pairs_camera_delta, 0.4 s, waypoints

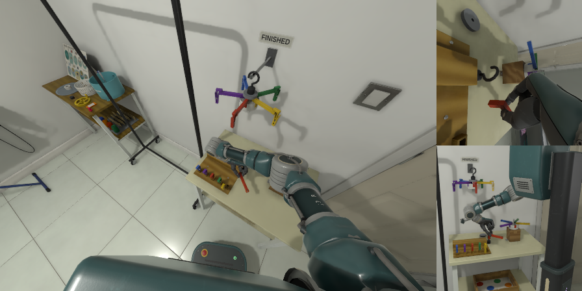R 118 151 753, 20 91 37, 96 -26 13, 1, tips 15 34 124, 17 56 126, 6 45 65, -10 42 58, -22 41 53. Base. Camera 787, 0 -60 -80

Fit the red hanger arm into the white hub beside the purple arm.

position x=+37 y=+13 z=-21 rotation rx=-0.7 ry=+10.9 rz=+14.4 grip=-1 thumb thumb_x=+1 thumb_y=+11 thumb_z=-3 index index_x=+1 index_y=-12 index_z=-5 middle middle_x=+0 middle_y=+0 middle_z=-2 ring ring_x=+0 ring_y=+0 ring_z=-1 little little_x=+0 little_y=+0 little_z=-1 | base forward=+0 left=+0 turn_left=+0.0
